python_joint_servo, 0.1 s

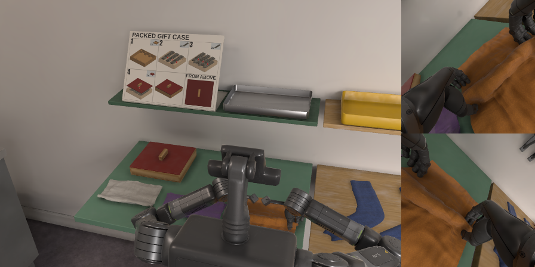R joints 72 37 -65 122 36 -93 66, 500 -105 775, 1 0 -100, 100 8 1, 22, tips 15 29 124, 21 65 125, 4 65 125, -12 60 122, -27 62 109. L joints 62 30 -53 120 30 -98 54, 505 89 774, 1 0 -100, -99 14 -1, 56, tips 15 -10 124, 21 -81 125, 4 -82 125, -13 -82 122, -28 -83 109. Torso joints 153. Base. Camera -597 -158 1788, 82 29 -50, 30 -95 -5
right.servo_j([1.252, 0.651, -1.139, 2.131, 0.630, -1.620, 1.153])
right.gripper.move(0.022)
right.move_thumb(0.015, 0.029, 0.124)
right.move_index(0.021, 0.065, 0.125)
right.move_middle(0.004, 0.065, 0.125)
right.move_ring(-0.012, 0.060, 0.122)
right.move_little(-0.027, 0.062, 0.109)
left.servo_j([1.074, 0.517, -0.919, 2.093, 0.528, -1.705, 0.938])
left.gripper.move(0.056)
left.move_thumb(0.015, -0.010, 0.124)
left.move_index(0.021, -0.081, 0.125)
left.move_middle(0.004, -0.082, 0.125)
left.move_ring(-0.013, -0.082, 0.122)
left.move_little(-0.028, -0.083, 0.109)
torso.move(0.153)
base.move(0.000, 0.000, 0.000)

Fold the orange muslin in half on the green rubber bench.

right.servo_j([1.252, 0.646, -1.141, 2.114, 0.629, -1.611, 1.146])
right.move_thumb(0.015, 0.028, 0.124)
right.move_middle(0.004, 0.065, 0.126)
right.move_ring(-0.012, 0.065, 0.122)
right.move_little(-0.027, 0.067, 0.109)
left.servo_j([1.076, 0.514, -0.920, 2.072, 0.524, -1.686, 0.928])
left.gripper.move(0.033)
left.move_thumb(0.015, -0.024, 0.124)
left.move_index(0.021, -0.070, 0.125)
left.move_middle(0.004, -0.070, 0.125)
left.move_ring(-0.013, -0.073, 0.122)
left.move_little(-0.028, -0.074, 0.109)
